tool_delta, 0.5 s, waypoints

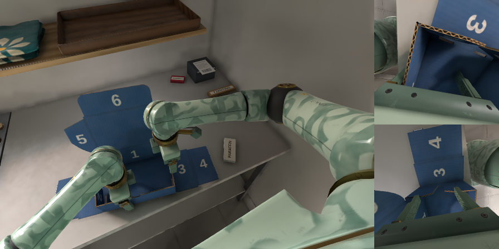R -60 533 291, -2 100 4, 33 4 -94, 84. L -201 610 203, -1 100 2, -38 -3 92, 93. Base. Camera 623, 0 78 63, 100 0 0

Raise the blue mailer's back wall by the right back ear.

R498501514495500500496 L501499508504500500501 B500500500
